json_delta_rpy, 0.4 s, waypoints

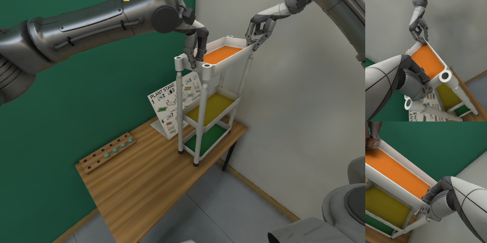R 664 -450 554, 6 4 -100, 85 52 7, 0, tips 18 45 133, 27 58 135, 8 59 135, -11 46 60. L 590 -190 553, 4 -6 -100, -52 85 -7, 0, tips 17 -42 133, 24 -56 135, 7 -56 135, -11 -47 60. Base. Head -15 45. Camera 135 -26 774, 68 -18 -71, -26 -97 0

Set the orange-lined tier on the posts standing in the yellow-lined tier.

{"right": {"position": {"x": 0.6, "y": 0.7, "z": -8.4}, "rotation": {"roll": -0.1, "pitch": -0.1, "yaw": 0.1}, "thumb": {"thumb_x": 4.1, "thumb_y": 39.3, "thumb_z": -23.1}, "index": {"index_x": -6.9, "index_y": -19.9, "index_z": -10.0}, "middle": {"middle_x": -3.2, "middle_y": -20.6, "middle_z": -12.9}, "ring": {"ring_x": 0.0, "ring_y": -0.1, "ring_z": 0.3}}, "left": {"position": {"x": 1.2, "y": -1.9, "z": -8.2}, "rotation": {"roll": -0.4, "pitch": -0.3, "yaw": 0.1}, "thumb": {"thumb_x": 3.1, "thumb_y": -40.5, "thumb_z": -24.1}, "index": {"index_x": -3.6, "index_y": 19.8, "index_z": -9.8}, "middle": {"middle_x": -3.0, "middle_y": 21.1, "middle_z": -13.8}, "ring": {"ring_x": 0.0, "ring_y": 0.7, "ring_z": 0.3}}, "base": {"forward": -0.1, "left": 0.0, "turn_left": 0.0}}
